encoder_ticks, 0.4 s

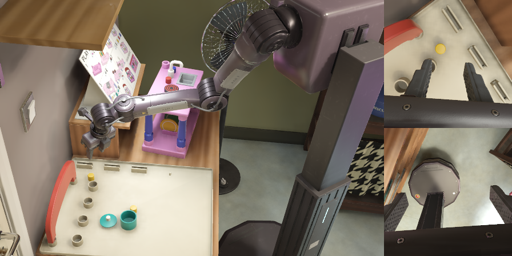R joints 121 44 -112 121 -79 18 164, 410 -168 1220, 0 0 -100, 0 -100 0, 110. L joints 23 9 70 68 14 -74 -69, 381 638 909, 29 7 -95, 27 -96 1, 42. Torso joints 935. Base. Camera -754 1027 1995, 64 -45 -63, -53 -85 7
3421,2554,774,3419,1146,2258,3910,110,2310,2152,2844,2818,2212,1207,1262,42,935,0,0,2048

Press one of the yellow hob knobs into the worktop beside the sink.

3420,2553,774,3419,1146,2258,3910,110,2314,2169,2852,2786,2204,1229,1264,42,935,0,0,2048
